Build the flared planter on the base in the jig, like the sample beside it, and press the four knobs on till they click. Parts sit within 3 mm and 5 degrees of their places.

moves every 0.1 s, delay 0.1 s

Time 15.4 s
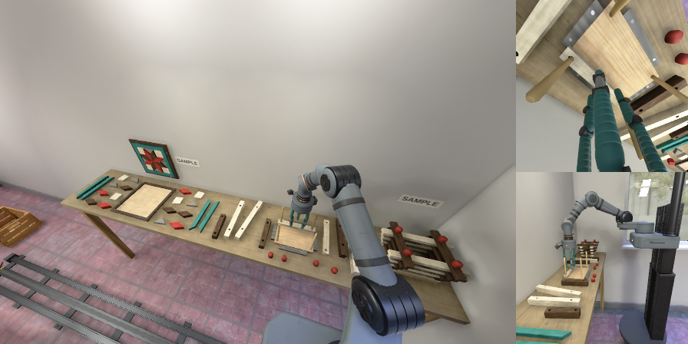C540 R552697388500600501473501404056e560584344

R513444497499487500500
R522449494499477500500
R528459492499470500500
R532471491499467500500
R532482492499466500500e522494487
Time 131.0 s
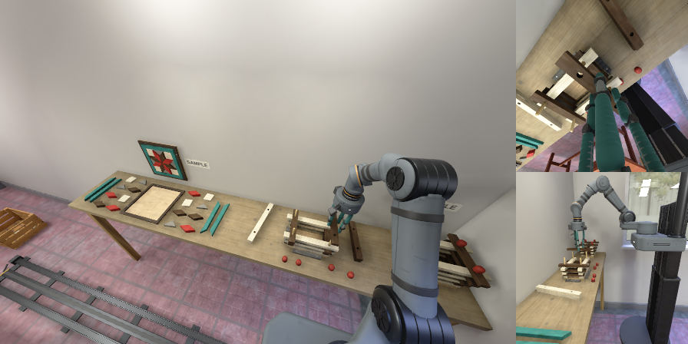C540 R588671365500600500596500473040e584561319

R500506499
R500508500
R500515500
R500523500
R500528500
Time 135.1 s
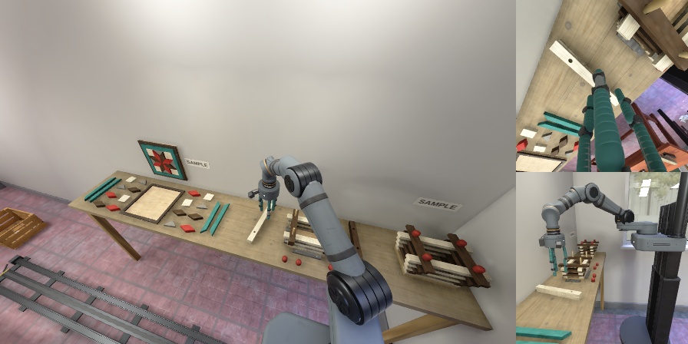C540 R510687395500600499589499454053e532587347

R494525504
R498517501
R500509500
hold
hold
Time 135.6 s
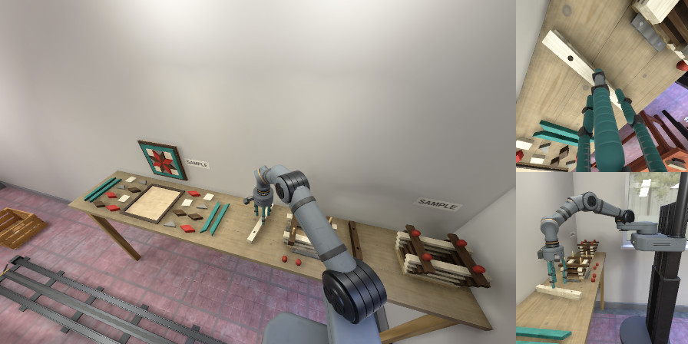C540 R506699396501600499588499453058e527597350

hold
R501506501
R500512501
R500517500
R499517500
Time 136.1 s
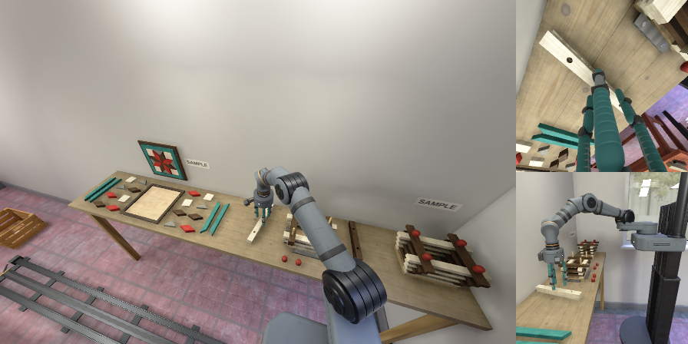C540 R506702397500600500588499453058e527599351

R500514500
R500509501501499501460
R500506500500500500460
R500503499500500500460
R500501500500500500460
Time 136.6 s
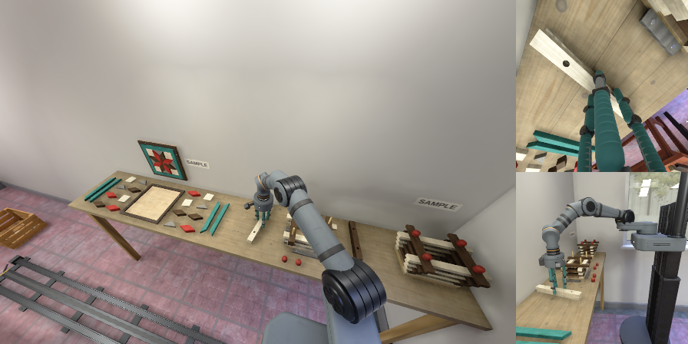C540 R506708397500600500588500453046e527603352

R500500500500500500460
R500500500500500500490
R500500500500500500490
R500500500500500500490
hold
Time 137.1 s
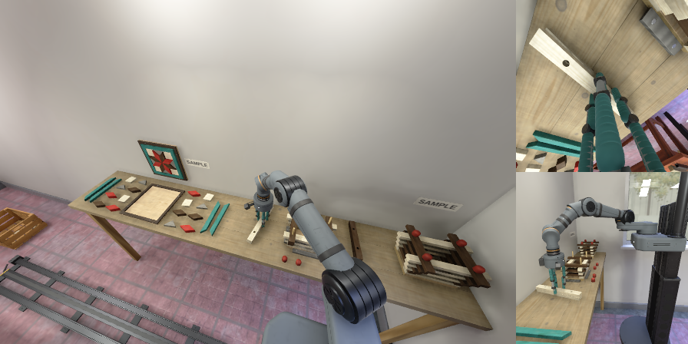C540 R506708397500600500588500453041e527603352

hold
hold
R500492500
R502482500500501500500
R508467498500505500500
R515455495500509500500
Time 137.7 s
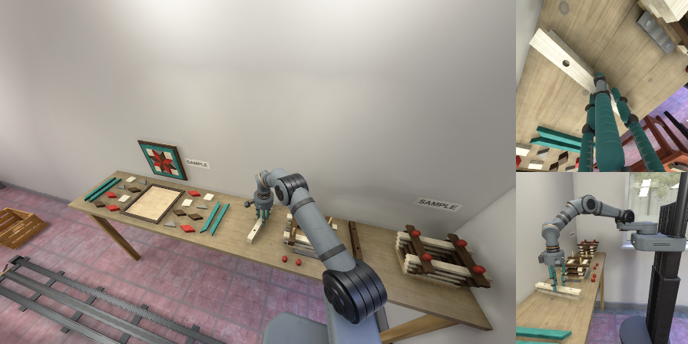C540 R507703396500600500588500452040e527600351

R525450491500515500500e523461486
R533451488499521500500e529462483
R539454487499526500500
R543458485498528500500
R546463484498530500500
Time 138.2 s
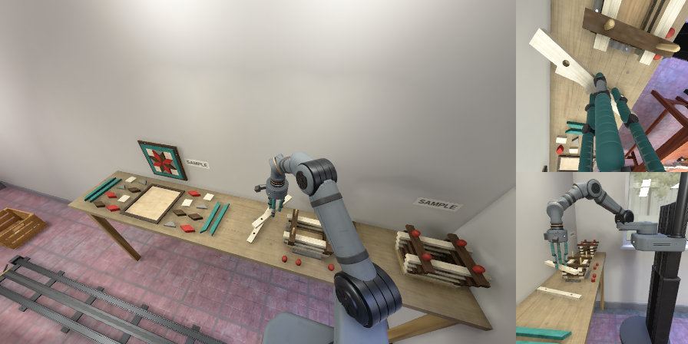C540 R523677391500600501565501424040e540579343

R549467483499531499500
R552472482499533499500
R553477482499534500500
R551487483499533500500
R547497484499530500500
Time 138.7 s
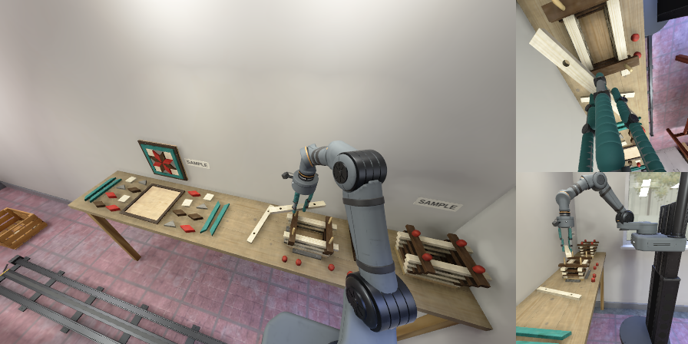C540 R550662382499600501510501400040e559564331

R538506487499524499500
R528512490500518499500
R517513494500512499500
R508509497500506500500
R503505499
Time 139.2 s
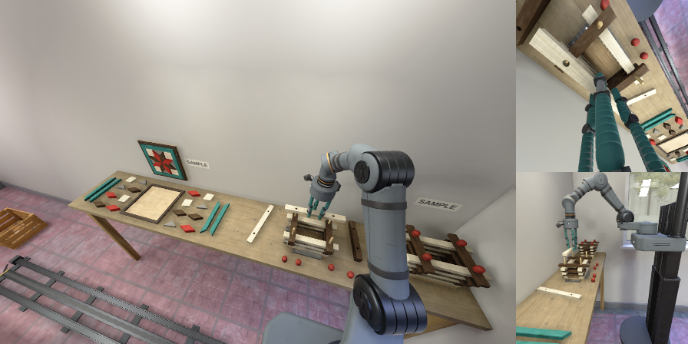C540 R566666376500600500474500404040e569561327

R501503499
R500502500
R500501500
hold
hold
R502501507
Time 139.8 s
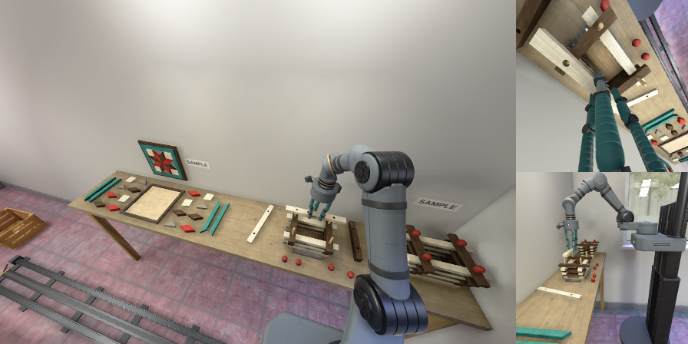C540 R567668376500600500473500404040e570562327

R504502513500501500500
R504507515
R504511515
R503510509
R501507503
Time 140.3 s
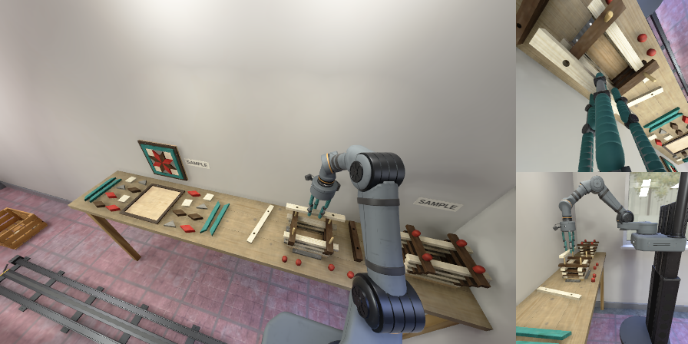C540 R568670382500600499472499404040e570566332

R500505499
R500506499
R500510500
R500515500
R499520500
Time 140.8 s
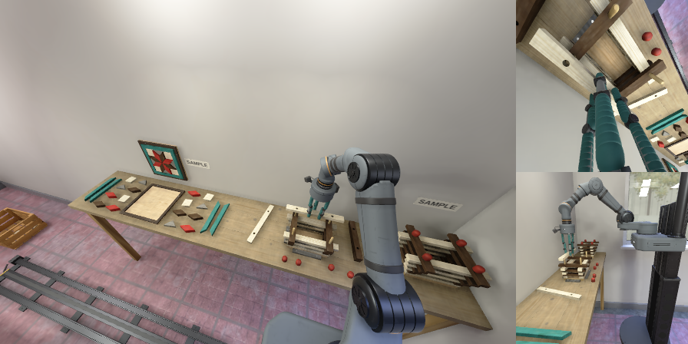C540 R569675383500600500472500404040e570568334

R500523500
R500518500
R500511500
R500505500
hold
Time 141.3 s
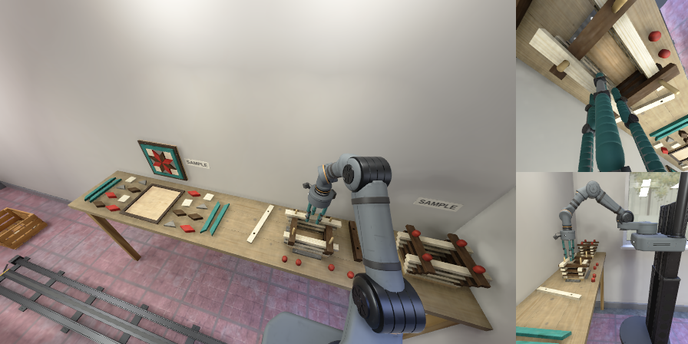C540 R568684383500600500473500404040e570573338

hold
R500502500499500500511
hold
hold
R500500500
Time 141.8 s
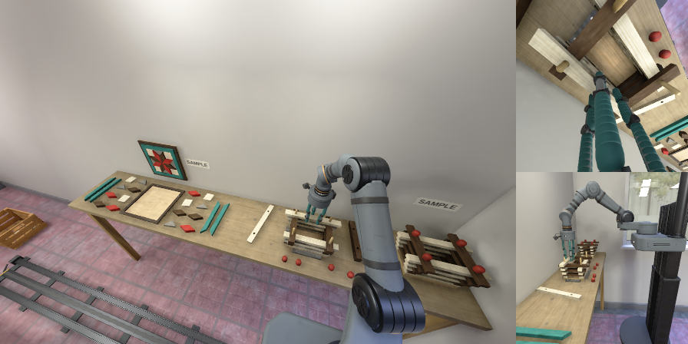C540 R568685383500600499473499404049e570573338

R500495499
R500488499
R499477501500499500506
R496466501500498500500
R487463503500492500500
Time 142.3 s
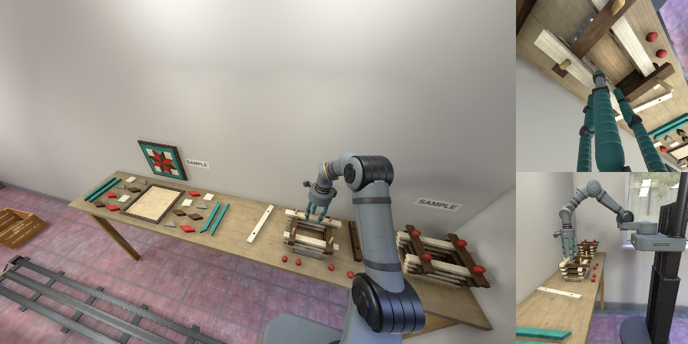C540 R568679383500600500473500404052e570571336

R473469506500483500500
R459480510500475500500
R450492512499469500500
R446502512499467499500
R446510512500467500500
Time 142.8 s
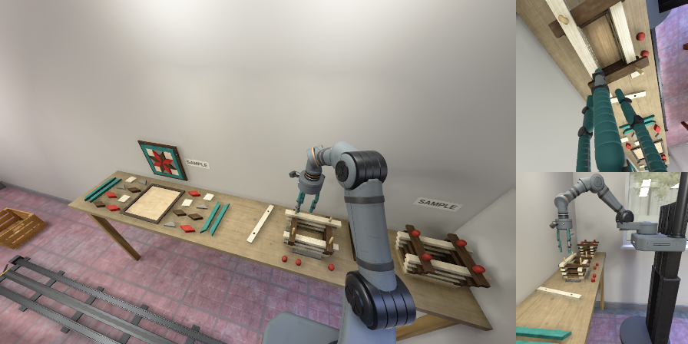C540 R552666387500600500509500400058e560567335

R446517512500466500500e468521514
R448523512501466500500
R450529512501468501494
R452535511500471501500
R459541510500475501500
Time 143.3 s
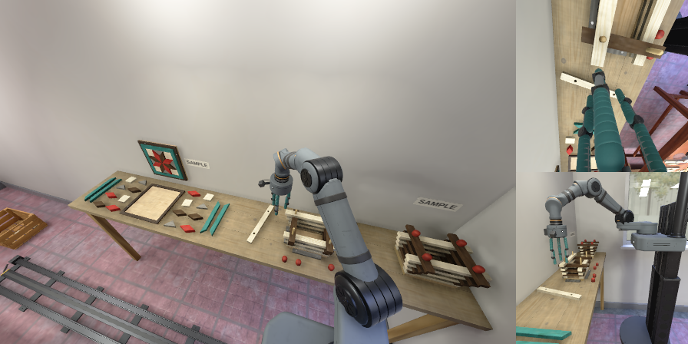C540 R523676393500600500566499425056e541578343

R467545508501479501500
R478543506501485501506
R488537503501492501500
R495528502501497501500
R498518502
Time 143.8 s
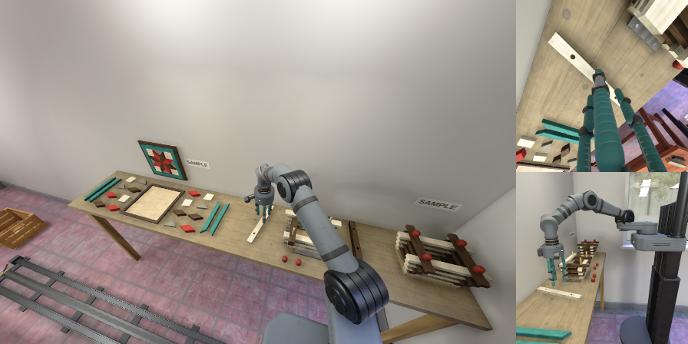C540 R507698396500600499588499452058e528597350

R500509501501500500500
R501504500
hold
R500500500
hold
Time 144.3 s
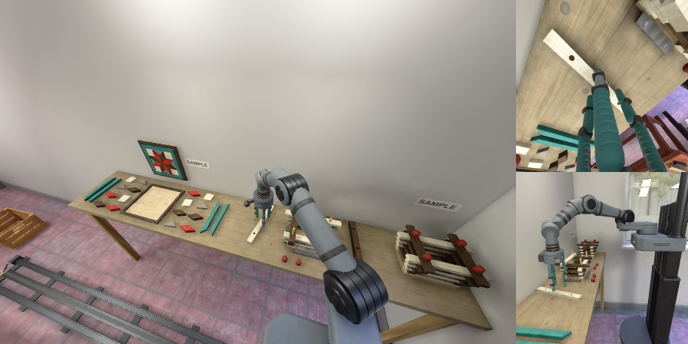C540 R506703397500600500588499453058e528600351

R500503500
R500508500500502500500
R500514500500503500500
R500518499
R501518500
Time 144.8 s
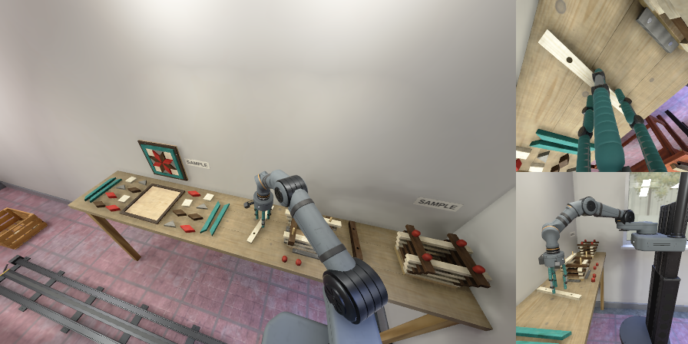C540 R506708396500600499587499451058e527602352

R501512500
R500507500501500500460
R500504500500500500460
R500503500500500500460
R500501500500500500460
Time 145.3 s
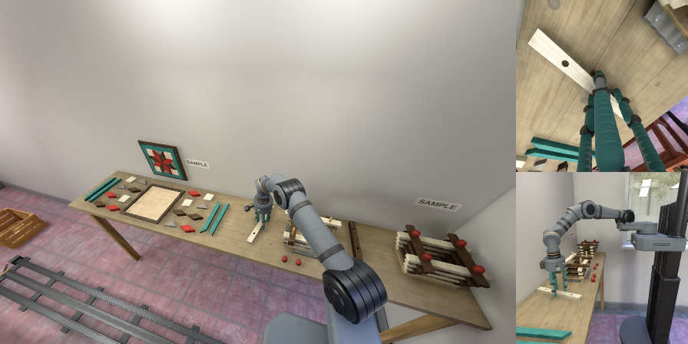C540 R506713396500600500587499451045e527607352

R500500500500500500460
R500500500500500500490
R500500500500500500490
R500500500500500500490
hold
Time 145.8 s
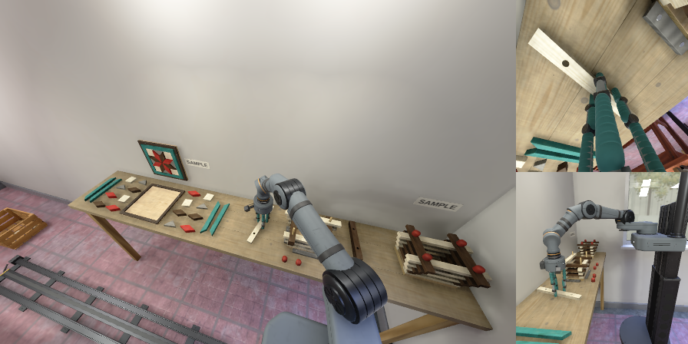C540 R506713396500600500587500451041e527607352

hold
R500492500
R500482500
R501466500
R501452500500501500500
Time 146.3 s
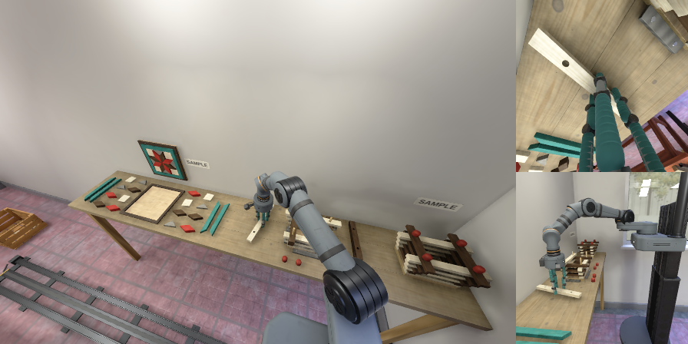C540 R506708396500600500587500451040e527604352

R504444496499503500500
R509443491499507500500
R518447484499513500500
R527454476499519500500
R535463469499525500500e531461472
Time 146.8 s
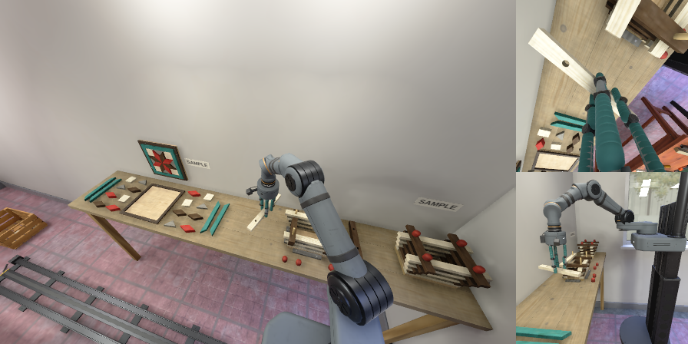C540 R512679391500600501579501439040e533582344

R540471464499529499500e534466469
R543479461499531500500e534469469
R544486460498532500500e533472469
R544492460498532500500
R545496460499532500500
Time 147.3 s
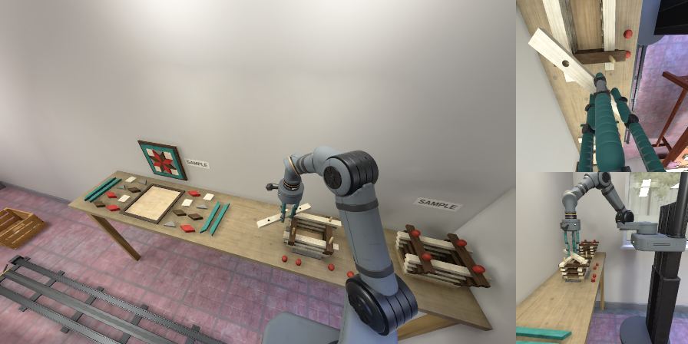C540 R534666372499600501534501406040e551563327

R543499461499532500500
R540501464499529500500
R533503471498523499500
R525504477498518499500
R516503485499512499500
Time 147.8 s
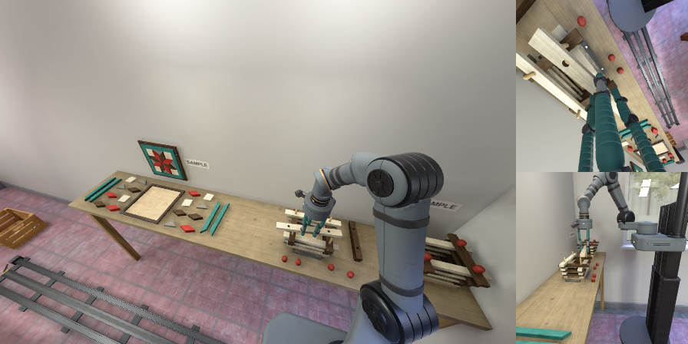C540 R555666353500600500483500402040e566554312

R509502491500507500500
R504502496500503500500
hold
R500502500
hold
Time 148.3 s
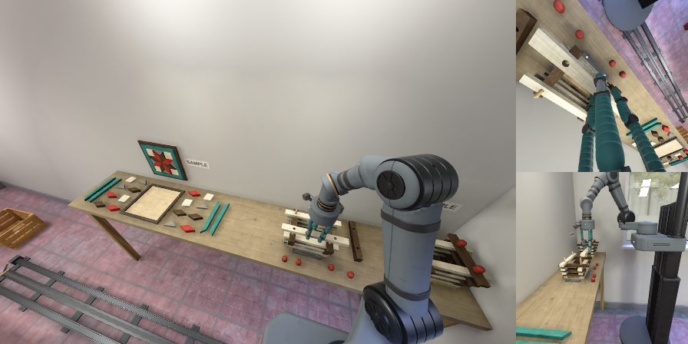C540 R559668350500600500473500404040e569553309

hold
hold
R502501506
R504503513
R505507516500501500500
R506511514
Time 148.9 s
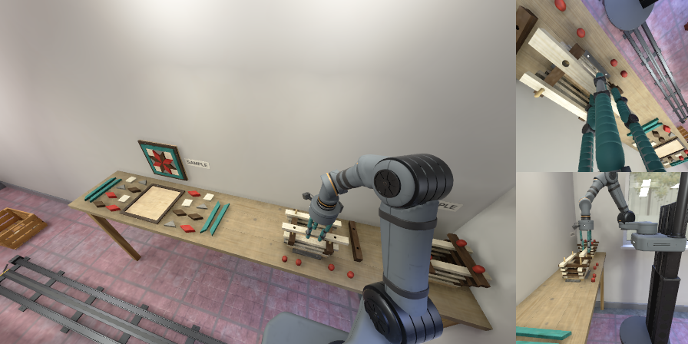C540 R560668352500600500473500404040e569554312

R503510508
R501507503
R500506500
R500506500
R500510500
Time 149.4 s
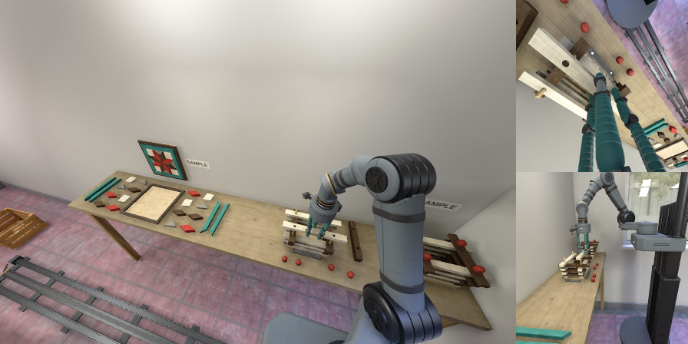C540 R561673356500600500472500404040e569557317

R500515500
R500520500
R500522499
R500518499
R500511500
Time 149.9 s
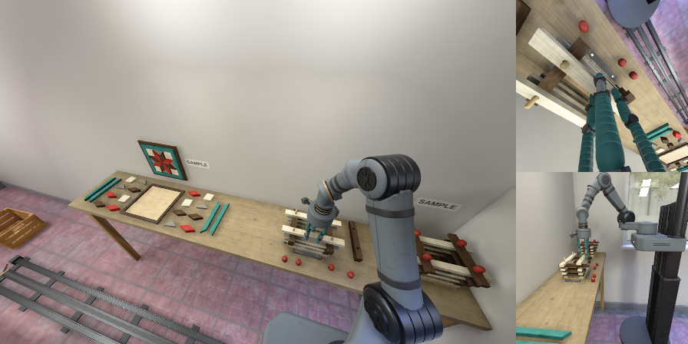C540 R561682356500600500473500404040e568561322

R500505500
hold
hold
R500502500500500500511
hold
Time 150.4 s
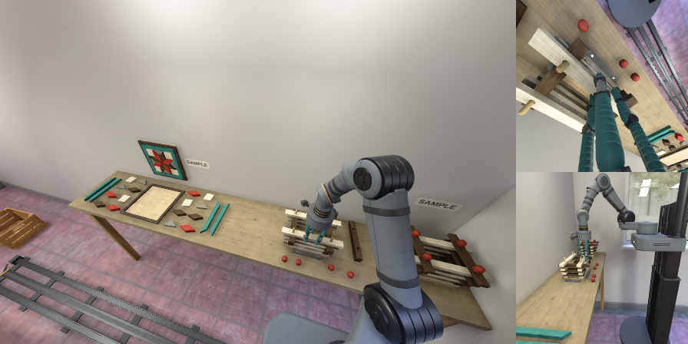C540 R561685356500600500473500404040e568563324

hold
hold
hold
hold
R500496500
